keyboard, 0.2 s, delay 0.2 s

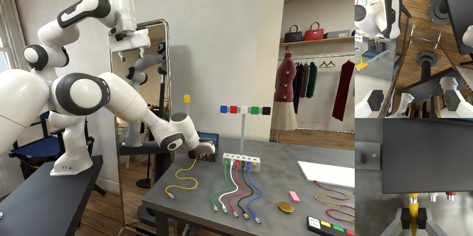R 90 400 772, 32 86 40, 91 -16 -39, 10. L -220 -107 845, 7 99 -12, -98 10 20, 80. Camera 1264, -1 24 97, 100 4 0

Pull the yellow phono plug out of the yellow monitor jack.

R> a4 f1 s8 x10
